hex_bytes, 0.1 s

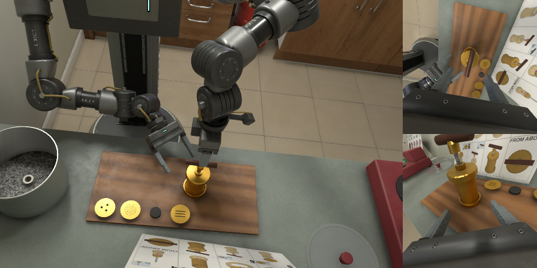R 47 915 507, 57 43 -70, -78 0 -63, 92. L 102 725 441, -1 100 0, -9 0 -100, 70. Base. Camera 980, 11 82 56, 99 -13 0

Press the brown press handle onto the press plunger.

done
